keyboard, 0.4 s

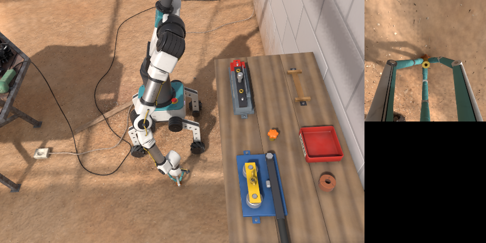R -222 1830 896, 0 100 0, -74 0 -67, 16, tips 0 -13 198, 13 8 199, -13 7 199. Base. Camera 1865, -9 80 60, 99 11 0

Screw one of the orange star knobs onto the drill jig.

> d5 r37 x15
